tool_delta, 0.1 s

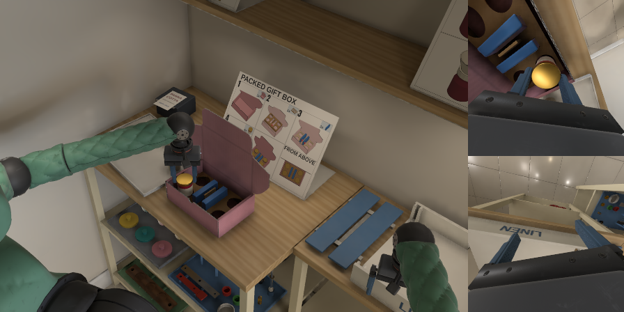R 400 1090 743, 0 100 0, -94 0 35, 110. L -157 1129 1216, 0 100 0, -100 0 0, 54. Base. Camera 1225, 0 65 76, 100 0 0

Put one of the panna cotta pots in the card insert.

R500500500 L500500505500500500490 B500500500
